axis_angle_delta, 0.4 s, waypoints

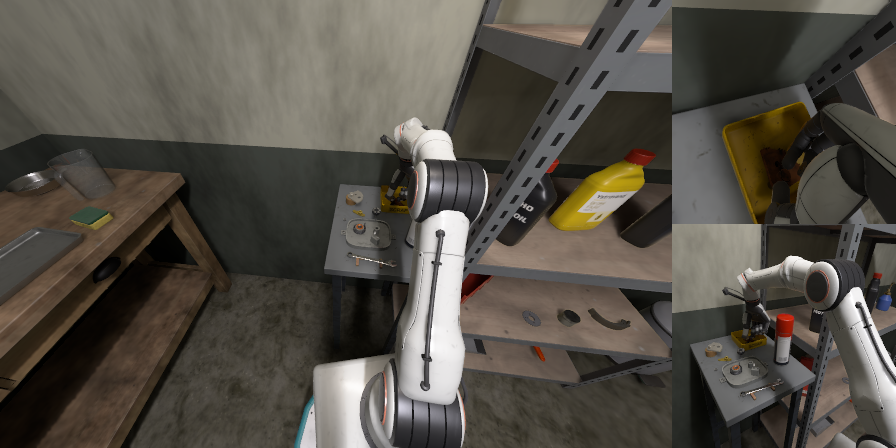R 707 -187 31, -14 36 -92, 33 -86 -39, 8, tips 25 45 154, 25 88 157, 9 62 105, -14 57 93, -30 55 85. Base. Camera 23 145 616, 70 -9 -70, -13 -99 0

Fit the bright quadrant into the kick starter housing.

position: 0.6 2.0 4.0; rotation: -0.73 -0.07 -0.68 0.3; gripper: 0.8; thumb: 0.0 0.0 0.1; index: 0.0 0.0 0.0; middle: 0.0 0.0 0.1; ring: 0.0 0.0 0.0; little: 0.0 0.0 0.0
base: 0.0 0.0 0.0
